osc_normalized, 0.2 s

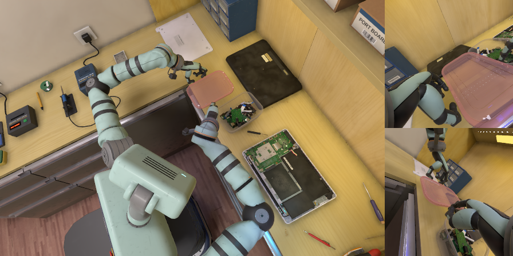R 499 265 73, 10 25 -96, 68 69 25, 0, tips 27 65 79, 22 89 103, 5 34 53. L 520 446 76, 1 -31 -95, -100 -3 0, 18, tips 13 -18 90, 14 -61 91, 5 -36 62. Camera 388 -146 969, 2 41 -91, 89 -41 -17

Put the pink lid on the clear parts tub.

[0.058, -0.108, 0.021, 0.001, -0.002, 0.023, 1.00, 0.000, 0.000, 0.000, 0.014, 0.007, -0.007, 0.000, 0.000, 0.000, 0.039, -0.108, 0.025, 0.001, 0.003, 0.026, 0.51, 0.008, 0.001, 0.002, 0.000, 0.000, 0.000, 0.000, 0.000, 0.000]
